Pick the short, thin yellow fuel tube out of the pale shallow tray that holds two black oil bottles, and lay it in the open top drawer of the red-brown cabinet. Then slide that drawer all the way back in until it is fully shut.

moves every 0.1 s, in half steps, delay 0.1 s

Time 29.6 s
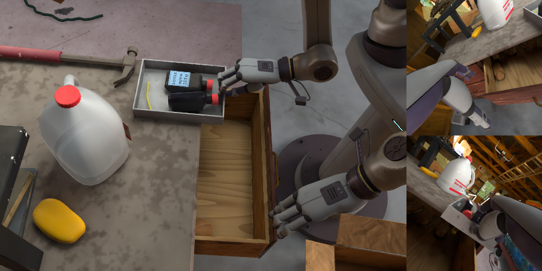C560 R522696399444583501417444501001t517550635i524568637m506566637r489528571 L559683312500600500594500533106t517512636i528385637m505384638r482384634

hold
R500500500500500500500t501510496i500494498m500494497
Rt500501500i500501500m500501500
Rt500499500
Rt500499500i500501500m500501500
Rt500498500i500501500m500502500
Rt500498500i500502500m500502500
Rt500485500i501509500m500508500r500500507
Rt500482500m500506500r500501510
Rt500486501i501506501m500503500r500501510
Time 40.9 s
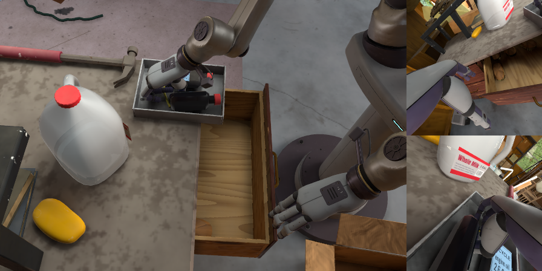C560 R480703397501600500400501490005t517532613i525570614m505536598r489531588 L559683312500600500594500533106t517512636i528385637m505384638r482384634

R503504500
R501504501
hold
R501504501
hold
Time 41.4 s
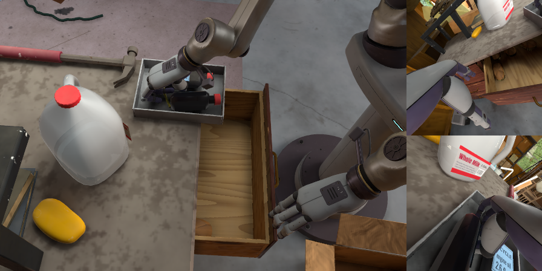C560 R481704397500600500400500490005t517532613i525570614m506536598r489531588 L559683312500600500594500533106t517512636i528385637m506384638r482384634

R501504499
hold
R500504500
hold
Rt500501499i500501501
hold
Rt500505500i499496501
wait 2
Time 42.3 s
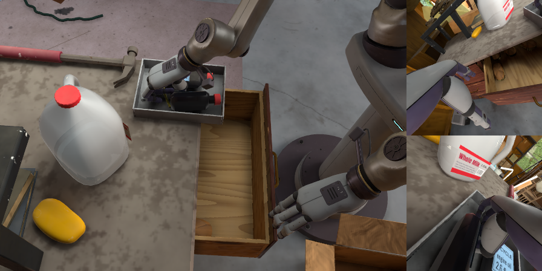C560 R481704397500600500400500490001t517534613i525568614m506536598r489531588 L559683312500600500594500533106t517512636i528385637m506384638r482384634

Rt500502500i499496501
Rt500502500i499496501
Rt500502500i499496501
Rt500503500i499496501
R501502499t500503500i499496501
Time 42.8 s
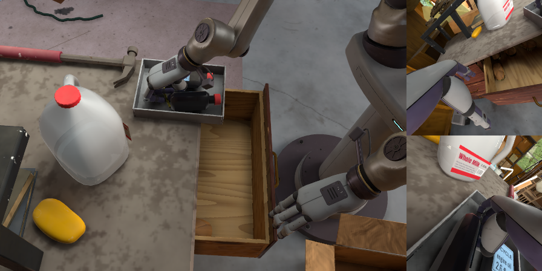C560 R481704397500600500400500490000t517538613i524561614m506536598r489531588 L559683312500600500594500533106t517512636i528385637m505384638r482384634

Rt500503500i499495501
Rt500503500
Rt500499499i500500499
Rt501501498i500499498m500499497r500499497
Rt501502497i500498498m500498495r500498495
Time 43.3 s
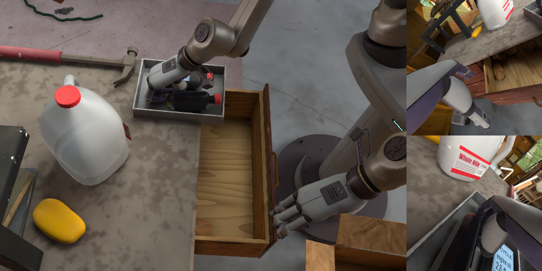C560 R481704396501600500400500490000t517540613i524557614m505536598r489531588 L559683312500600500594500533106t517512636i528385637m505384638r482384634

Rt501503498m500498495
Rt500502499i500499500m500498495r500499495
Ri500498500m500498495r500499495
Rm500498495r500499495
R500502500m500499496r500499495
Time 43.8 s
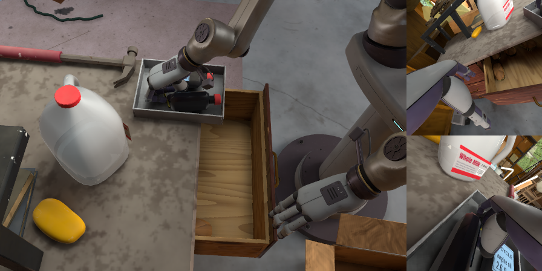C560 R481704396501600500400501490000t517541613i524557613m506533590r489528580 L559683312500600500594500533106t517512636i528385637m505384638r482384634

Ri500498499m500500496r500500496
R500500500t501502498m500500496r500500496
R500498500m500500496r500500497
R497494500m500500497r500500497
R494488500
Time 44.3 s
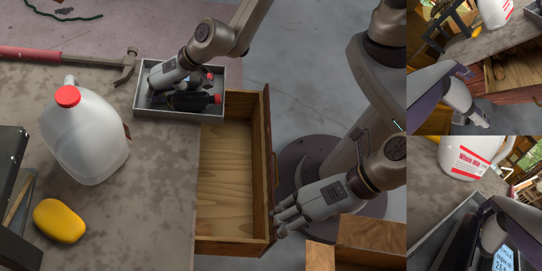C560 R481704397501600500400501490000t517541613i524557613m505532584r489528574 L559683312500600500594500533106t517512636i528385637m506384638r482384634

R492482500
R492480500
R492474500
R493466502
R497458500
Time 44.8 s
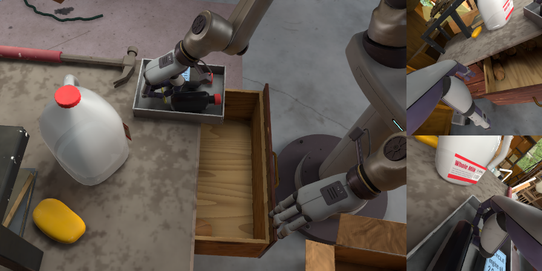C560 R479698397501600500400501490000t518541613i524557613m506532583r489528573 L559683312500600500594500533106t517512636i528385637m506384638r482384634

R501454499
R504452498
R507452501
R508458500
R508464500
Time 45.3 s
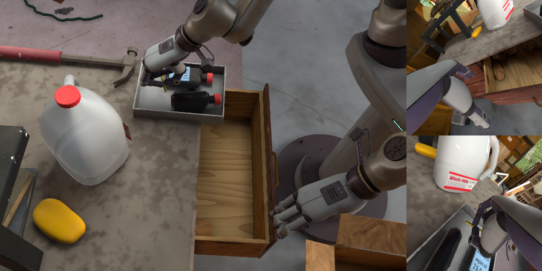C560 R480685397500600500400500490000t518541613i524557613m506532583r489528573 L559683312500600500594500533106t517512636i528385637m506384638r482384634

R506478500
R503490500
hold
hold
R513498479
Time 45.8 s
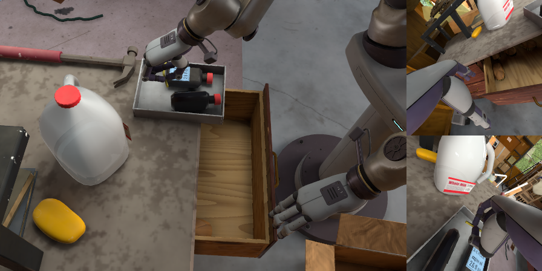C560 R481682397501600500400501490000t518541613i524557613m506532583r489528573 L559683312500600500594500533106t517512636i528385637m506384638r482384634

R525496458503500497500t499502498m500500499r500501499
R538494437503500494500
R547492427503500494500
R558492417504498493500
R563494417505498491500
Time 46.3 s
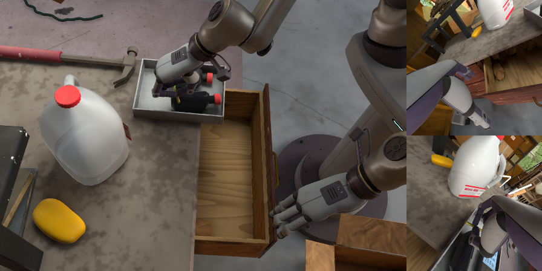C560 R490680382504600502401504490000t517541613i524557613m505532582r489529572 L559683312500600500594500533106t517512636i528385637m505384638r482384634

R565502419504498490500
R566514417504498490500
R566522417502498489500
R564528423502498489500
R563540430502498489500
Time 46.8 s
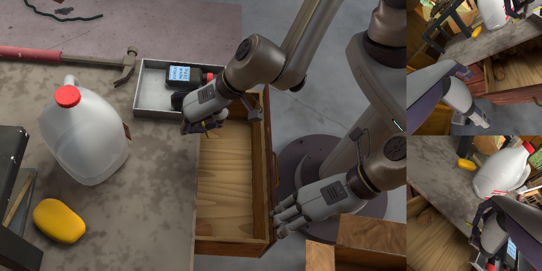C560 R510684357515599505402515488000t517541613i524557613m506532582r489529572 L559683312500600500594500533106t517512636i528385637m506384638r482384634

R562550437501498487500
R557566449501498484500
R550580459501498484500
R542590468501498484500
R535592475501500484500
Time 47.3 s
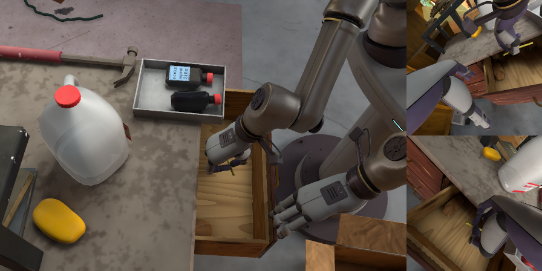C560 R524701344527596506405527487000t517541613i524557613m506532582r489529572 L559683312500600500594500533106t517512636i528385637m506384638r482384634

R523598486501500484500
R514602494499498483500
R507610501499498483500
R503608503496500486500
R493600510497500489500
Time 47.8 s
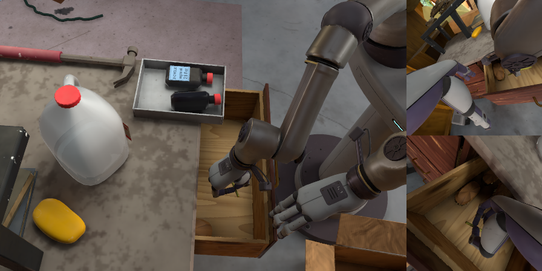C560 R529731342542590506411543486000t517541613i524557613m505532582r489529572 L559683312500600500594500533106t517512636i528385637m506384638r482384634

R485590514498500490500
R483584517497500492500
R487570515495500493500
R491558513495500493500
R494548513
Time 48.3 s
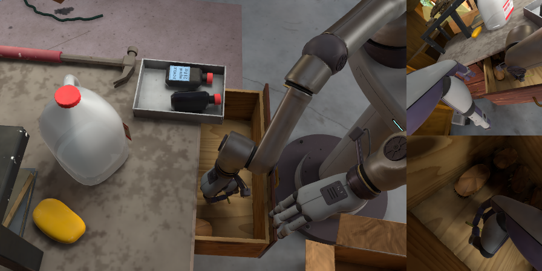C560 R526752346550587504415550484000t517541613i524557613m505532582r489529572 L559683312500600500594500533106t517512636i528385637m505384638r482384634

R493536510497500497500
R496524507
R499512504
hold
hold
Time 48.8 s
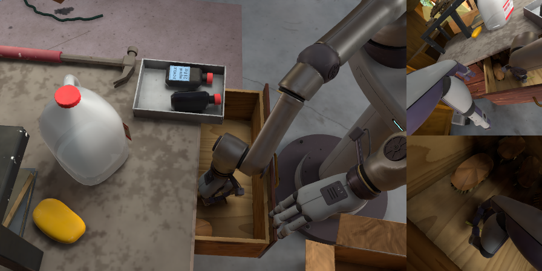C560 R526758348551586502415550483000t517541613i524557613m505532582r489529572 L559683312500600500594500533106t517512636i528385637m506384638r482384634

hold
R499502499
R500504500
R500508500
R500508500
R501508499
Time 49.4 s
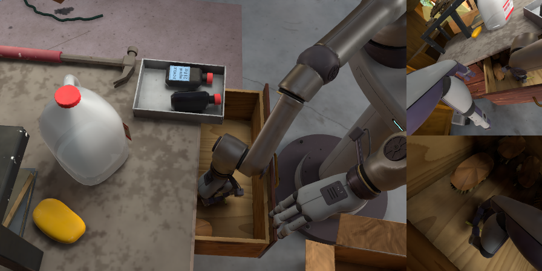C560 R525759347551586502415550483000t517541613i524557613m506532582r489529572 L559683312500600500594500533106t517512636i528385637m506384638r482384634

R500506500
R500506500
R500506500
R500508500
R500508500
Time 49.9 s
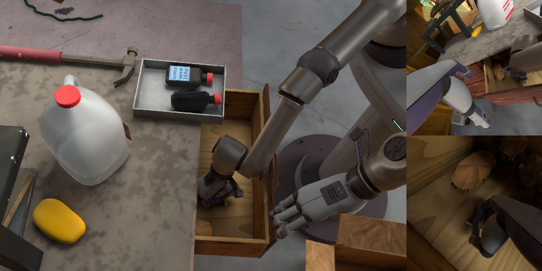C560 R525760347551586502415550483000t517541613i524557613m506532582r489529572 L559683312500600500594500533106t517512636i528385637m506384638r482384634

R500508500
R500508500
R500500500
hold
hold
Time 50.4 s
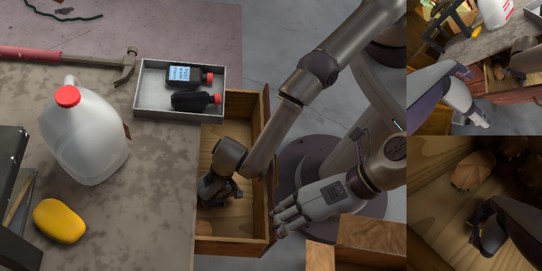C560 R525761347550587502415550483000t517541613i524557613m506532582r489529572 L559683312500600500594500533106t517512636i528385637m505384638r482384634

hold
R501500501
hold
Ri500499500
Rt500501499
R501498501t500499500i500501500
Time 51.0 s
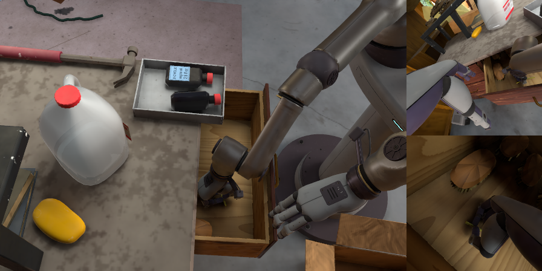C560 R525761347550586502415550483000t517541613i524557613m506532582r489529572 L559683312500600500594500533106t517512636i528385637m506384638r482384634

R501496501t500498500i500501500
R500496500t500497501i500502500
R500494500t500497500i500503500
R500492500t500495500i501507500m500501505r500500505
R501480496t500496500i501508500m500502510r500501509
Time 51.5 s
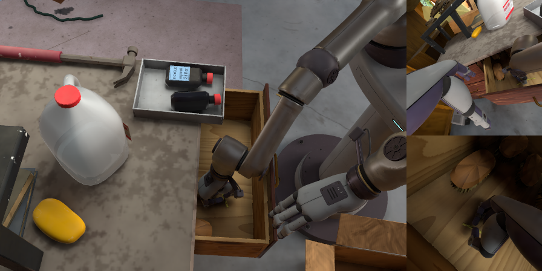C560 R526760347551586502415550483000t517538614i524559614m506532582r489529572 L559683312500600500594500533106t517512636i528385637m506384638r482384634

R504464493501500501500t500498499m500503512r500502510
R506440487503500505500m500503509r500502509
R509424484503500508500m500502507r500501507
R513410482505500510500r500500505
R519400482505500510500
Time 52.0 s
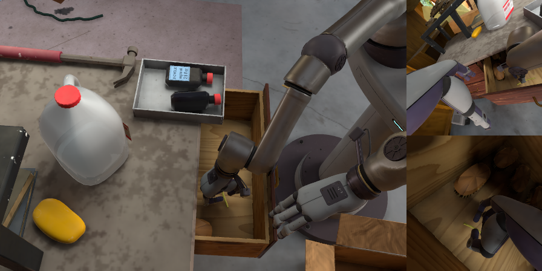C560 R527746344547588504413547485000t517535612i525567614m506536597r489531586 L559683312500600500594500533106t517512636i528385637m505384638r482384634

R515394486503500511500
R505390491504502514500r500500501
R497394497504502514500
R492394500501500514500
R481394510499500516500
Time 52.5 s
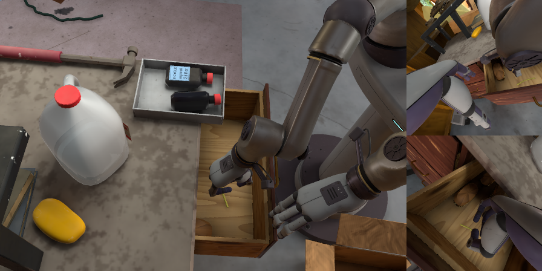C560 R528717342535593506408536487000t517535612i525567614m506536598r489530588 L559683312500600500594500533106t517512636i528385637m505384638r482384634

R473400519499500516500
R462406528499502516500
R457412536499502516500
R466422553500502521500
R482432568497502527500
